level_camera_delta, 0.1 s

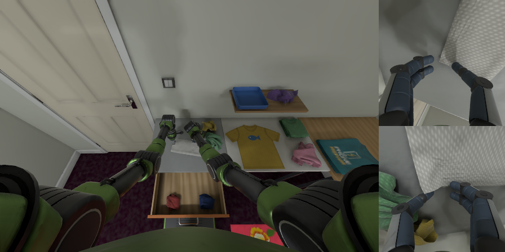R 69 913 489, -6 99 12, -100 -7 7, 30, tips 0 -24 145, 12 23 146, -12 23 146. L -123 901 508, 4 96 28, 7 28 -96, 35, tips 0 28 147, 12 -23 146, -12 -23 147. Base. Head 0 55. Camera 1737, 0 82 57, 100 0 0

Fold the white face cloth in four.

R506489512500501499501t500499500i500500500m500500500 L487472495510488493497t500496499i500499500m500500500 B500500500
